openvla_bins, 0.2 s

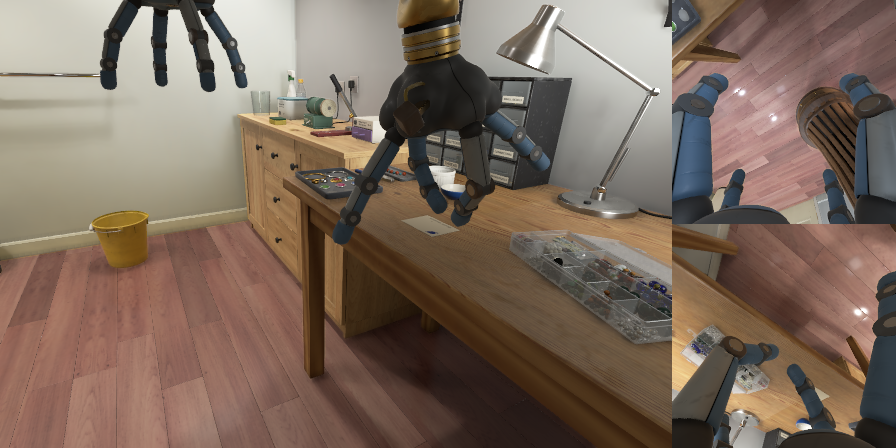R 143 -21 479, 22 88 43, -31 -35 88, 24, tips 0 -24 177, 144 0 159, 0 20 175, -144 0 159. L -263 -247 638, -2 93 37, 65 29 -70, 195, tips 0 110 179, 110 0 179, 0 -110 179, -110 0 179. Camera 1051, 1 -93 -37

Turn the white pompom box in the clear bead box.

128 128 127 128 128 128 44 128 120 132 132 128 124 128 142 135 124 128 124 128 139 133 128 128 128 255 128 128 128 128 128 128 128 128 128 128 128 128
